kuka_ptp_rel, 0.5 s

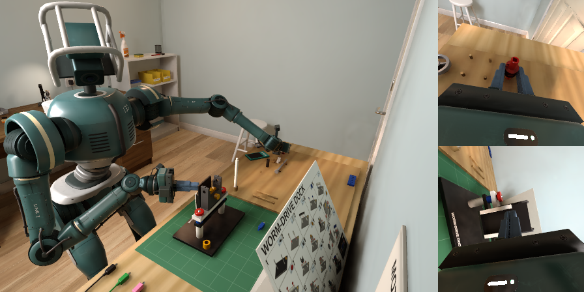R joints 12 14 -59 126 143 45 -43, 407 75 136, 85 53 -1, 1 0 100, 0. L joints 86 57 -125 52 -137 67 113, 493 731 45, 3 89 -46, 100 -3 0, 25. Torso joints 333. Base. Camera 859 -525 637, -47 77 -42, 85 53 3

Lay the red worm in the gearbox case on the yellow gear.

R: GRIP(5.0)
L: PTP_REL {A1 9.33, A2 5.66, A3 3.10, A4 8.14, A5 3.04, A6 5.19, A7 -8.40}
L: GRIP(0.0)
